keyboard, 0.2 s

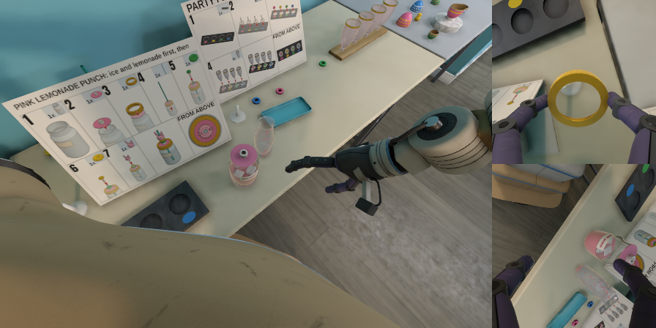R 145 428 191, -48 86 16, -84 -51 19, 101, tips 0 -59 147, 0 58 148. L -497 457 162, 24 95 -20, -91 15 -39, 66, tips 0 47 146, 0 -36 146. Base. Camera 582, 0 88 47, 100 0 0

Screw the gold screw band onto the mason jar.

R> a14 f13 w7 i11 q10 z4 L> d43 r23 s16 k4 l4 x15
